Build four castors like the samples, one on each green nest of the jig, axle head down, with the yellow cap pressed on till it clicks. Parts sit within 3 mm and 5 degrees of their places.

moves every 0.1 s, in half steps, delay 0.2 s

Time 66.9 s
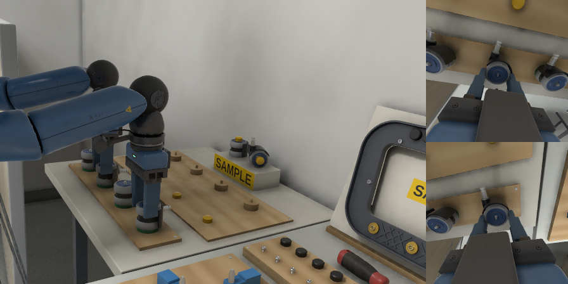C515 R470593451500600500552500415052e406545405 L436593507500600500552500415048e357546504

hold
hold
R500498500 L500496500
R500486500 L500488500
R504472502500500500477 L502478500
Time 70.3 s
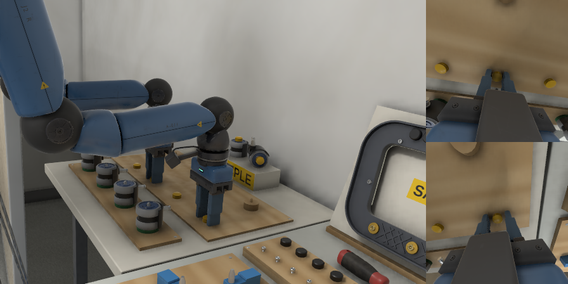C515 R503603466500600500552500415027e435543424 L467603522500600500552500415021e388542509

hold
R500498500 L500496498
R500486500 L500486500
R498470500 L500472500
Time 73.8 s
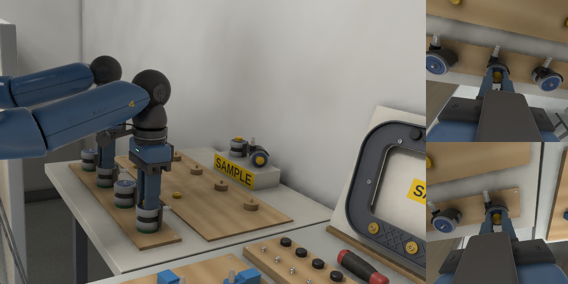C515 R472590452501600500552500415021e409545406 L438590508501600500552500415021e360546504

hold
R500514500 L500514500
R500506500 L500506500
R500500500 L500500500
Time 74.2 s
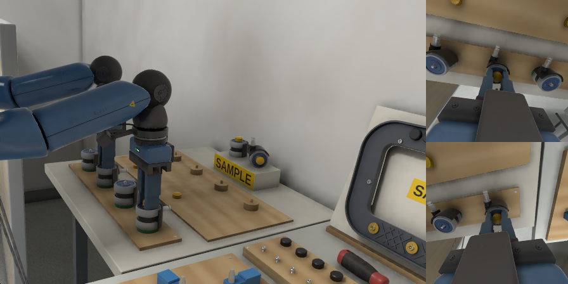C515 R472590452501600500552500415021e409545406 L438590508501600500552500415020e360546504

R498496500 L498496500
R498496500
hold
hold
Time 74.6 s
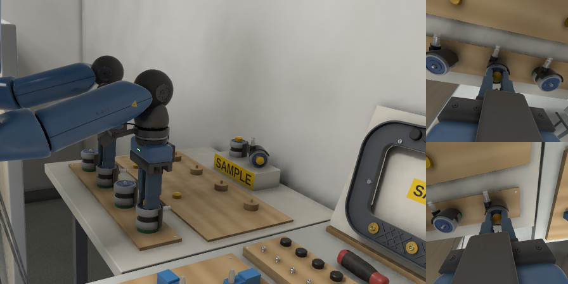C515 R472589452500600500552500415021e409546406 L438589508500600500552500415020e360546504

L500498500
hold
hold
hold
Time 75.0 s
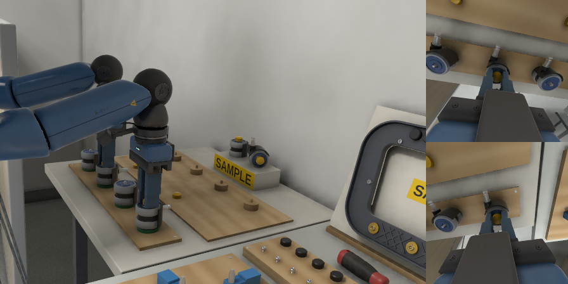C515 R472589452500600500552500415021e409545406 L438589508500600500552500415020e360546504

R500502500 L500502498
R500504500500500500511 L500504500500500500511
L500502500
hold
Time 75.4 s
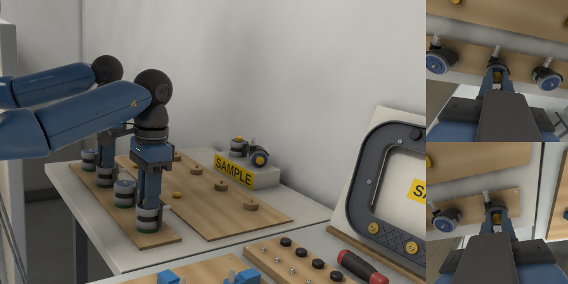C515 R472590452500600500552500415021e409545406 L438590508500600500552500415020e360546504

hold
hold
hold
R500498500500500500503 L500498500500500500503
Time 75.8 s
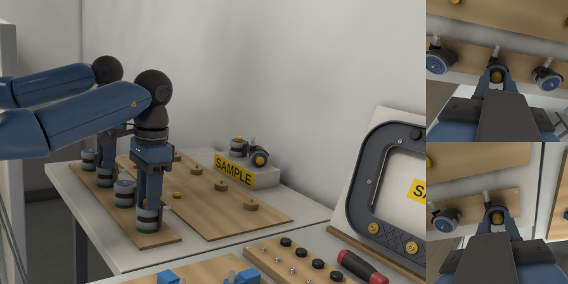C515 R472590452500600500552500415032e409545406 L438590508500600500552500415031e360546504

R500488500 L500490500
R502476504 L502480504
R507468529 L508474523
R514466558 L516474544
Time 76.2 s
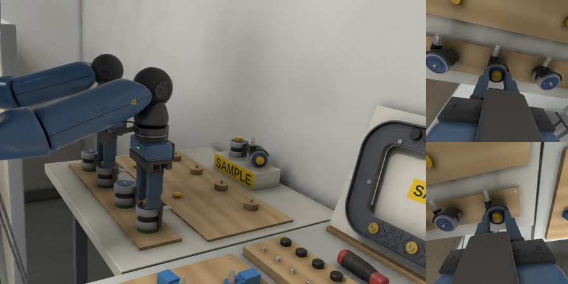C515 R472587453500600500552500415035e409545407 L439587508500600500552500415034e361546504

R522478583 L523484569
R528492599 L529494589
R530500605 L533500596
R528500605 L533502596
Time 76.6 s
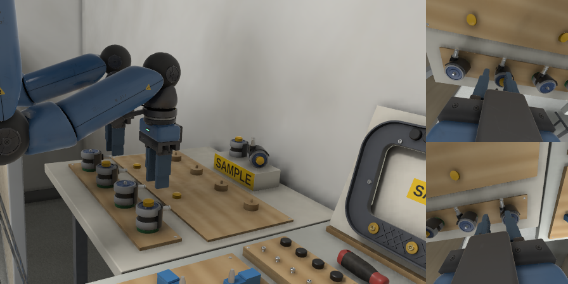C515 R477582469500600500552500415035e421546417 L443583522500600500552500415034e368546506

R526504601 L531504590
R523510593 L526510579
R516528566 L519526556
R511544535 L511538531
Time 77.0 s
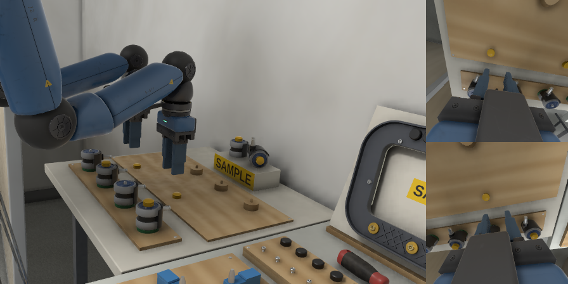C515 R483583492500600499552500415035e433542432 L450585542500600499552500415034e379544512

R505542513 L505532513
R500526500 L500520502
R498512498
hold
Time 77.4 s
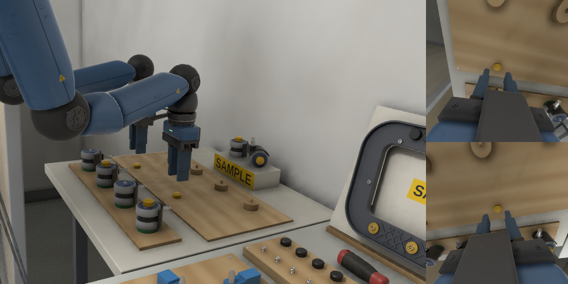C515 R484591497500600500552500415035e435541435 L452591546500600500552500415034e380543513

L500500500
hold
hold
hold
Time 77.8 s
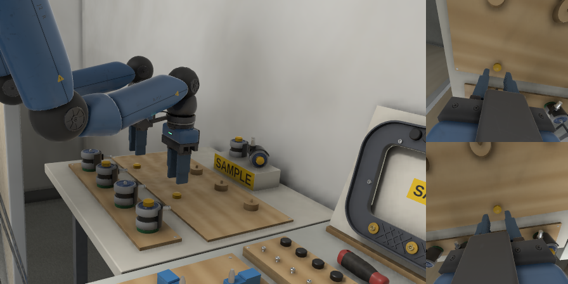C515 R484592497500600500552500415035e434541434 L452592546500600500552500415034e380543513

R500510498 L500510498
R500520498 L500522498
R500536498 L500536500
R500546500 L500544500
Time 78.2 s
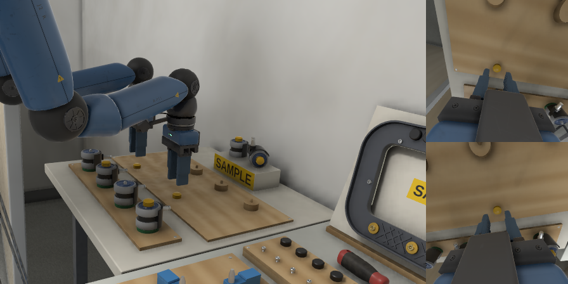C515 R484594496500600500552500415035e434541434 L452594546500600500552500415034e380544513

R500538500 L500538500
R500524500 L500524500
R500512500 L500512500
hold
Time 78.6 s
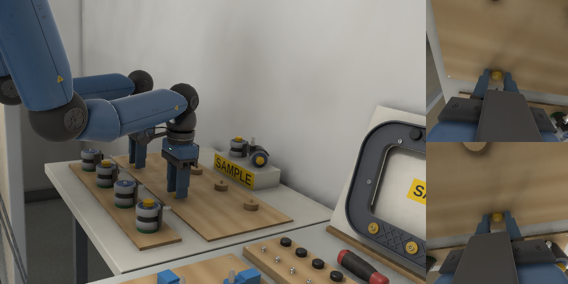C515 R484602496500600500552500415035e434541434 L452602546499600500552500415034e379544513

hold
R500498500500500500465 L500498500500500500465
hold
hold
hold
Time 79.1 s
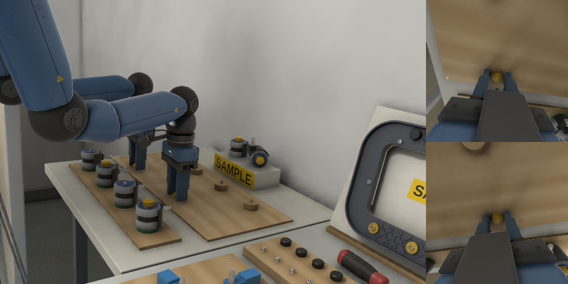C515 R484603496500600500552500415035e434541434 L452603546500600500552500415034e379544513

hold
hold
R500498500 L498498500
R500488500 L500488500
R498472500 L500472500
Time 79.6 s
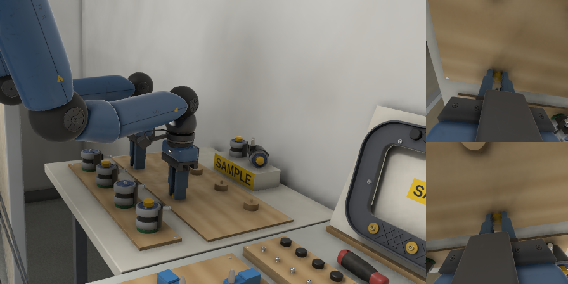C515 R484603496500600500552500415021e434541434 L452603546500600500552500415021e379544513

R494446497 L496446498
R485428490 L484428494
R458432476 L455432484
R430448459 L424446474
